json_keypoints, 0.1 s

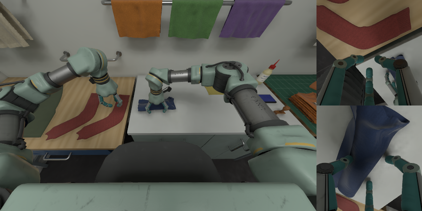R 501 10 440, 4 -1 -100, -100 -7 -4, 86, tips 0 -51 146, 44 25 147, -44 26 147. L 458 231 540, -1 -1 -100, 100 2 -1, 30, tips 0 23 146, 20 -12 147, -20 -11 146. Base. Head 0 52. Camera 102 1 973, 62 0 -79, 0 -100 0
{"right": {"points": [496.8, 10.6, 559.4, 554.3, 13.3, 441.6, 448.7, 6.3, 437.5], "thumb": [0.0, -51.4, 146.5], "index": [43.7, 25.5, 146.9], "middle": [-44.0, 25.5, 146.5]}, "left": {"points": [459.1, 232.4, 659.8, 483.3, 231.2, 539.6, 433.2, 230.2, 540.0], "thumb": [0.0, 23.4, 146.3], "index": [19.8, -11.5, 146.6], "middle": [-20.0, -11.1, 146.5]}, "base": [0.0, 0.0, 0.000], "head": [-0.002, 0.902]}

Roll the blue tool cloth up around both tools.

{"right": {"points": [496.4, 10.5, 554.7, 553.3, 13.0, 436.5, 447.7, 6.2, 432.9], "thumb": [0.0, -50.6, 146.4], "index": [44.0, 25.8, 146.9], "middle": [-44.2, 25.8, 146.5]}, "left": {"points": [459.3, 232.2, 659.7, 483.5, 231.0, 539.5, 433.3, 230.0, 539.9], "index": [20.6, -12.0, 146.7], "middle": [-20.2, -11.1, 146.4]}, "base": [-0.1, -0.1, 0.000]}
